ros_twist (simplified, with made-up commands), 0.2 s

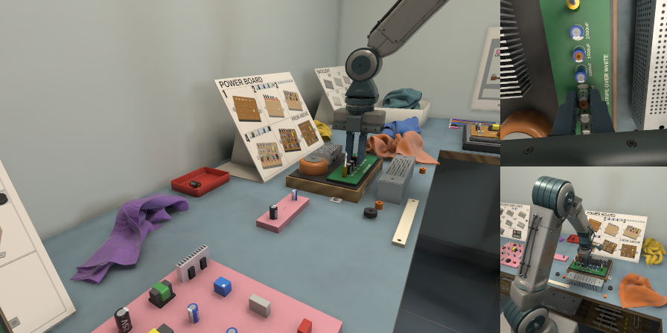R 496 -43 867, 0 0 -100, -100 0 0, 15. Base. Camera 309 660 1105, 56 -76 -35, -81 -58 -4

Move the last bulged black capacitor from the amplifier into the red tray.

twist: {linear: {x: -0.001, y: 0.001, z: 0.096}, angular: {x: 0.00, y: 0.00, z: 0.00}}
gripper: {position: 0.010}
cmd_vel: {linear: {x: 0.000, y: 0.000}, angular: {z: 0.00}}
